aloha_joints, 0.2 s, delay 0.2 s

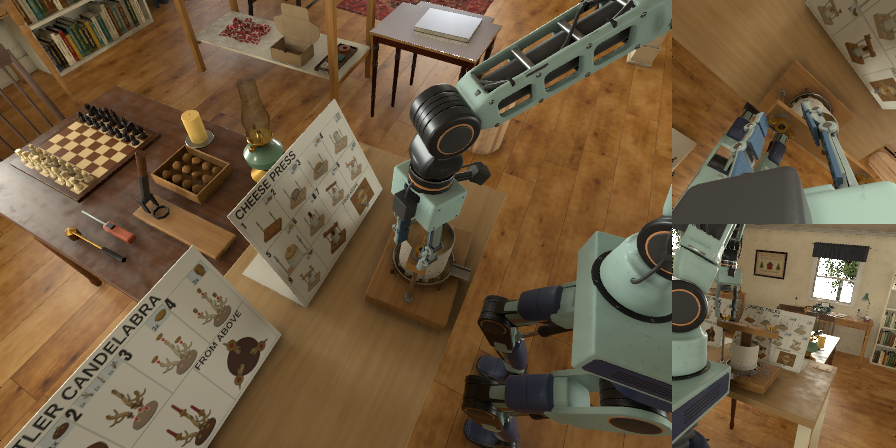R joints -139 -21 -112 111 -23 63 -17, 427 115 258, 0 -1 -100, 81 -59 0, 56. Torso joints 346. Base. Camera 392 502 833, 26 -53 -80, -92 -39 -3
[-2.431, -0.371, -1.948, 1.942, -0.396, 1.092, -0.294, 0.40, 0.346, 0.000, 0.000, 0.000]

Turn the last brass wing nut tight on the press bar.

[-2.466, -0.455, -2.004, 1.850, -0.457, 1.122, -0.313, 0.41, 0.346, 0.000, 0.000, 0.000]
